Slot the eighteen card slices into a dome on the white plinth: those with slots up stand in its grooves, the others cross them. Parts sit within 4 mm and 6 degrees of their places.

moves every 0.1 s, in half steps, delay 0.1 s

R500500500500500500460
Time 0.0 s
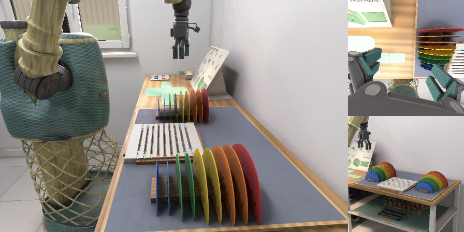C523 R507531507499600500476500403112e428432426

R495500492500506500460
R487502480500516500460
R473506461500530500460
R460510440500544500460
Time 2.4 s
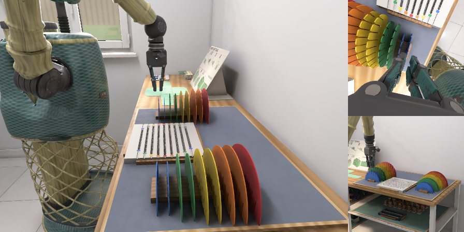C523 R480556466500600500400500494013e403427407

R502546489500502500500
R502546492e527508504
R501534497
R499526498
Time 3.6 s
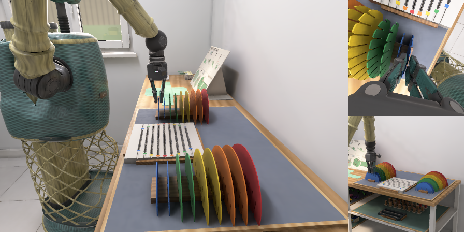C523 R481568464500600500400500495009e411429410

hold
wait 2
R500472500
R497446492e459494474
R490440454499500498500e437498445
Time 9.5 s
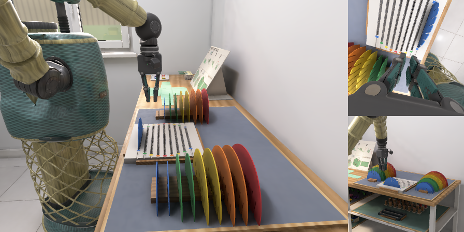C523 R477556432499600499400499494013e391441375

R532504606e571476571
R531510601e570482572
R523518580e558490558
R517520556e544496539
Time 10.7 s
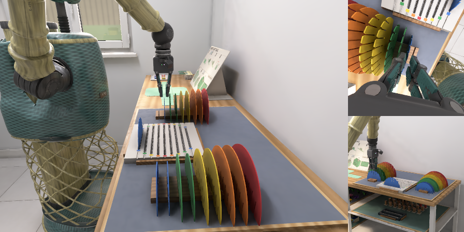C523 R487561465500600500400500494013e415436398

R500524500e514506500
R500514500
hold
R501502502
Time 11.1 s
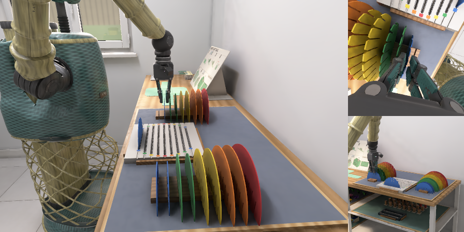C523 R487568465499600500400499494013e419437399

R501500502500500500487
R500500500
hold
hold
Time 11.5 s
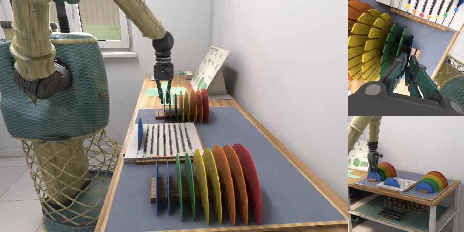C523 R487569465499600500400499494001e419437399

hold
hold
hold
hold
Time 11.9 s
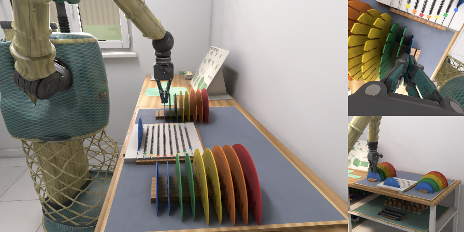C523 R487569465499600500400499494002e419437399

hold
R500472500
R500442500e461490484
R502412492e448490474
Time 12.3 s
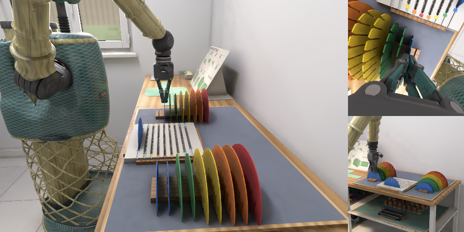C523 R487567465499600500400499494002e417436399

R507400477e441492467
R516404454e445498459
R525416434497502499500e453506456
R533444415e468514454
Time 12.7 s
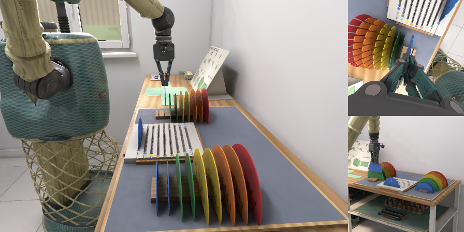C523 R489547460500600500400500494002e405435391

R538474400496500500500e481522455
R541498393e491526456
R542510390494500499500e498530456
R541520393e503530460
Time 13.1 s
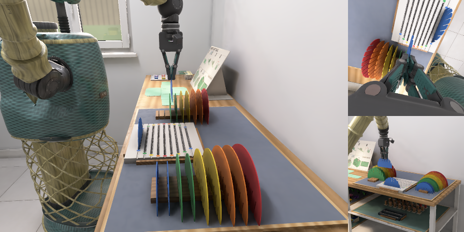C523 R497539439500600499400500494002e400440381

R541530393494500499500e508530464
R540544399e513532465
R536554408e520532468
R525562434497500499500e523528476
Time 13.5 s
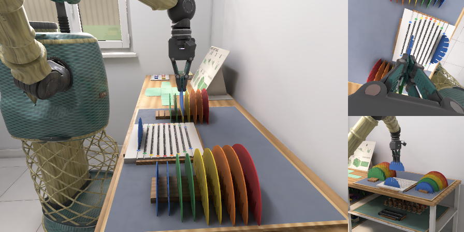C523 R505545417500600497400500494002e402447372

R514562463e522522486
R508550483496500498500e519516493
R504534491497500499500
R500522496
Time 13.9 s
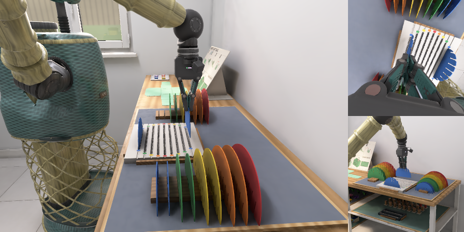C523 R509556407500600496400500494002e406452368

R500514500
hold
R499502503
hold
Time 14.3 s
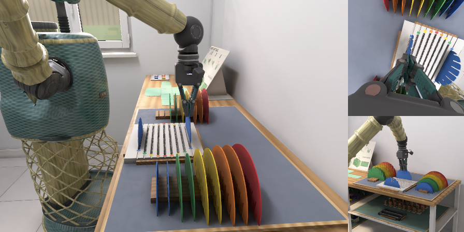C523 R509560406501600495400500494002e407453368

hold
hold
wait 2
R501506502
R501514502
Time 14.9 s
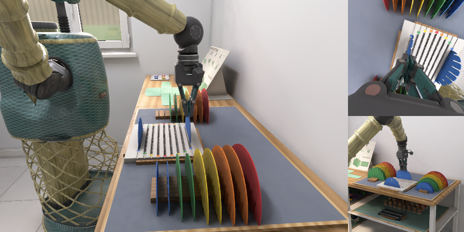C523 R509561406501600495400500494002e407453368

R501518502
R500516504
R499512510
R500508514
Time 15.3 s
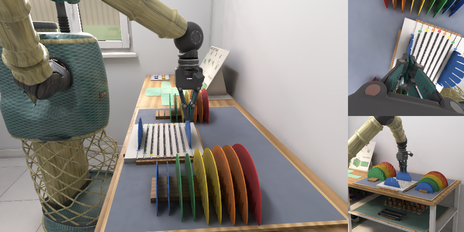C523 R509564407501600495400500494002e409453368

R500508507504500500500e502514489
R501512497508500502500
R500516493510500501500
R500514493507500500500
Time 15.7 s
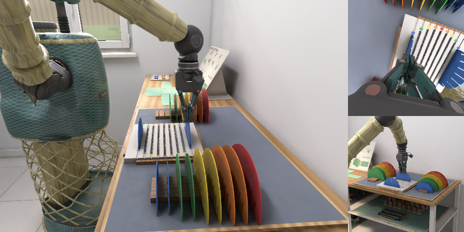C523 R509567408500600498400500494002e410455367

hold
R500500500
hold
hold
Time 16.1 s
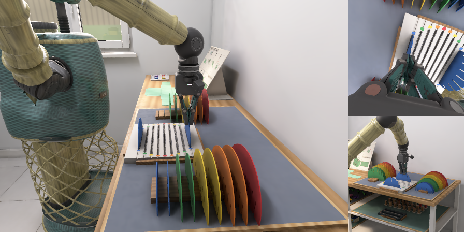C523 R509568407500600500400500494002e410457365

R500500500500500500510
R500500500500500500507
hold
hold
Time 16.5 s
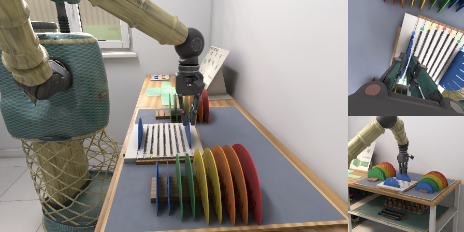C523 R509568407500600501400500494013e410457365

hold
hold
R501472502
R497444507e479484504
R490430533e478476514
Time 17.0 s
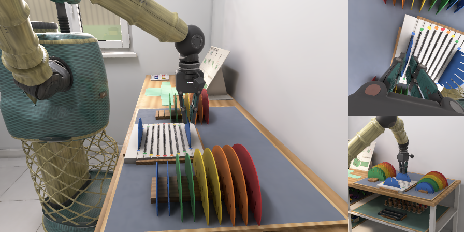C523 R510564407500600501400500494013e409456365

R483434563e484466527
R478454588e496464538
R474476600e505464544
R471492604500500500500e512468549
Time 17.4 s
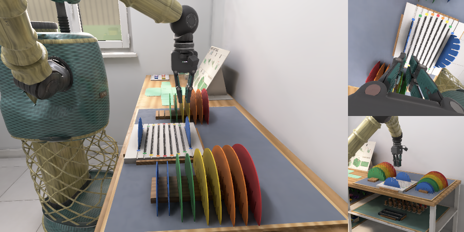C523 R505552421500600500400500494013e405450370

R471500604e517470549
R471504606e521470551
R471504606e523472554
R472506605e525474558
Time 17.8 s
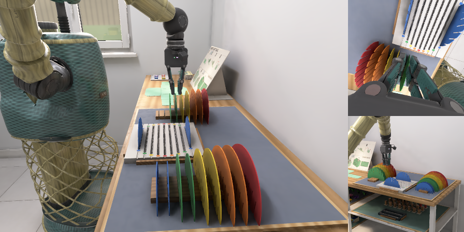C523 R499552444500600500400500494013e409442382

R472508601e525476558
R479514582e524484549
R486520556e522492534
R494518528e517500515
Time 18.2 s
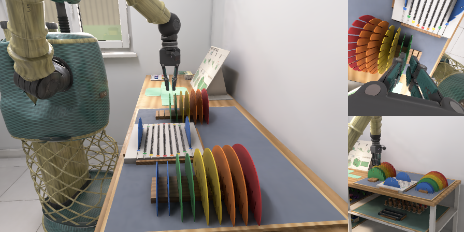C523 R494554463500600499400500494013e414437394

R498514508e509502504
Re505504497
R499502498500500500500
hold
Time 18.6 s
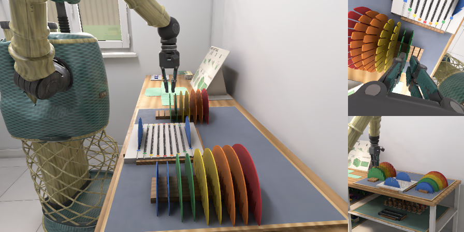C523 R493557465500600500400500494013e416437397

R500500500
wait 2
R501516502
R501530502
R501532502e518508503
